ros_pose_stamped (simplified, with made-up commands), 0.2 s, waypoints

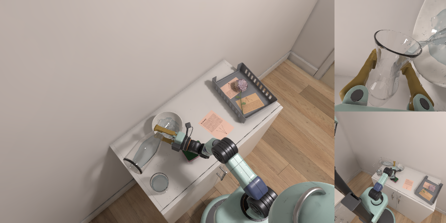R 546 98 922, 89 45 3, -4 16 -99, 53. Camera 137 300 1965, 39 -26 -88, -64 -77 -6
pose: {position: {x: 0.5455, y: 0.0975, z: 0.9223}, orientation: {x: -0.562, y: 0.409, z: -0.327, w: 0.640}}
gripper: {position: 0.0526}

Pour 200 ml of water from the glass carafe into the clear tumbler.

pose: {position: {x: 0.5441, y: 0.0964, z: 0.9241}, orientation: {x: -0.551, y: 0.419, z: -0.317, w: 0.648}}
gripper: {position: 0.0433}
